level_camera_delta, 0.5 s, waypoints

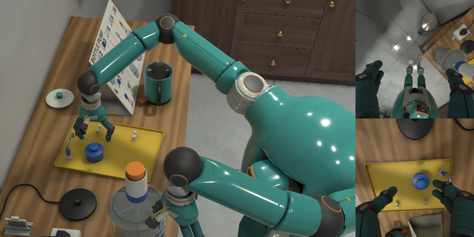R -230 1214 1088, 0 100 -1, -98 0 20, 73, tips 0 -46 145, 12 45 147, -12 45 147. L 37 922 547, 0 100 0, -62 0 79, 126, tips 0 75 145, 12 -74 147, -12 -74 147. Base. Camera 1364, 3 72 70, 100 -4 0

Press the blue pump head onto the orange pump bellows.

R484561532500501501501t500500500i500500500m500500500 L500500500 B500500500
